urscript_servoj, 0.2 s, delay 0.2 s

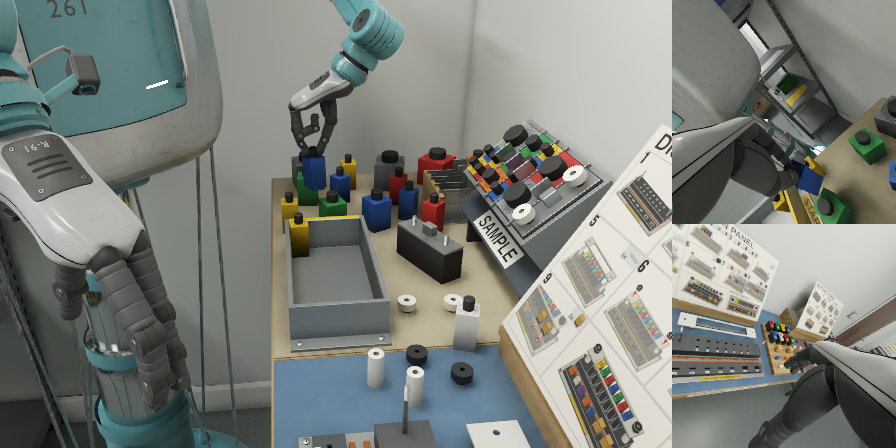R joints 31 26 -17 109 23 -93 23, 507 -253 272, 0 0 -100, 100 0 0, 96, tips 15 -12 123, 21 106 124, 4 106 125. L joints -19 71 -10 124 94 -85 -105, 162 323 162, -1 0 -100, 71 70 0, 1, tips 15 -36 124, 16 -60 125, 7 -45 62. Torso joints 503. Base. Camera 814 -390 512, -57 68 -46, 77 64 -1
servoj([0.5376, 0.4597, -0.2905, 1.9054, 0.3947, -1.6248, 0.3990]) # right
rq_move(0) # right
set_thumb([0.015, -0.012, 0.123]) # right
set_index([0.021, 0.106, 0.124]) # right
set_middle([0.004, 0.106, 0.125]) # right
servoj([-0.3266, 1.2377, -0.1735, 2.1687, 1.6339, -1.4804, -1.8292]) # left
rq_move(252) # left
set_thumb([0.015, -0.036, 0.124]) # left
set_index([0.016, -0.060, 0.125]) # left
set_middle([0.007, -0.045, 0.062]) # left
set_torso([0.503])
set_base([0.000, 0.000, 0.0000])

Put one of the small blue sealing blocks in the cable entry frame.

servoj([-0.3833, 1.2006, -0.0973, 2.1693, 1.6459, -1.3323, -1.5865]) # left
rq_move(255) # left
set_thumb([0.016, -0.050, 0.119]) # left
set_index([0.017, -0.046, 0.120]) # left
set_base([0.000, 0.000, 0.0002])
